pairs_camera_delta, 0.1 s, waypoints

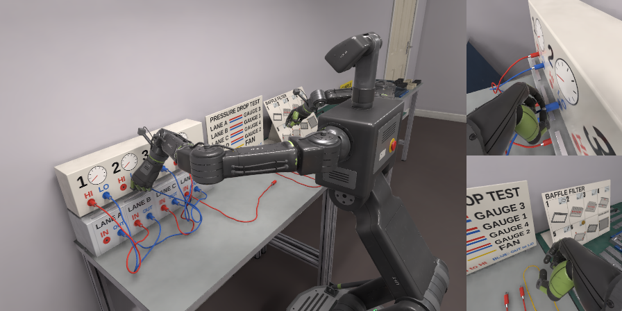R 268 -141 1585, -52 82 25, -7 -33 94, 4, tips 17 33 107, 18 61 108, 6 43 74, -10 40 66, -22 39 59. L -331 114 1164, -16 59 79, 61 -57 55, 0, tips 17 -40 104, 20 -55 108, 7 -45 62, -10 -43 56, -22 -42 51. Base. Camera 738, -6 -91 -42

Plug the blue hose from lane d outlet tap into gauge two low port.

R: position x=+0 y=+0 z=+0 rotation rx=-0.1 ry=+0.0 rz=+0.0 grip=+1 thumb thumb_x=+0 thumb_y=+0 thumb_z=+0 index index_x=+0 index_y=+0 index_z=-1 middle middle_x=+0 middle_y=+0 middle_z=+0 ring ring_x=+0 ring_y=+0 ring_z=+0 little little_x=+0 little_y=+1 little_z=+1 | L: position x=-6 y=-9 z=+9 rotation rx=+0.3 ry=+0.6 rz=+0.5 thumb thumb_x=+2 thumb_y=-10 thumb_z=-5 index index_x=+1 index_y=+13 index_z=-8 middle middle_x=+0 middle_y=+0 middle_z=+0 ring ring_x=+0 ring_y=+0 ring_z=+0 little little_x=+1 little_y=+2 little_z=+2 | base forward=+0 left=+0 turn_left=+0.0
